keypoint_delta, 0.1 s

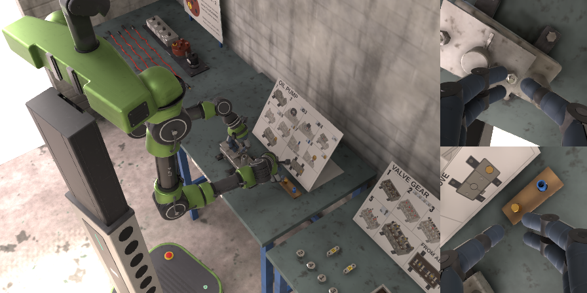R 122 1559 1228, 37 89 27, -3 30 -95, 19, tips 0 -19 146, 12 17 147, -12 17 147. L -39 1578 1386, -1 100 0, 86 1 -51, 14, tips 0 16 146, 12 -15 147, -12 -15 147. Base. Camera 2517, -6 75 66, 100 8 0

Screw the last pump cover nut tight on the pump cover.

R500500500499498504499501495t500500500i500501500m500500500 L499500501512499514494500485t500500500i500500500m500500501 B500500500
